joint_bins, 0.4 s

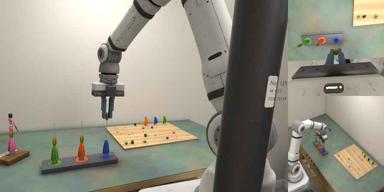R joints -25 18 111 1 51 19, 487 201 184, -1 2 -100, 9 -100 -2, 13. Torso joints 496. Base. Camera -245 342 376, 92 -36 -15, -35 -93 6

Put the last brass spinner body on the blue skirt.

128 140 135 128 108 127 1 128 128 128 128
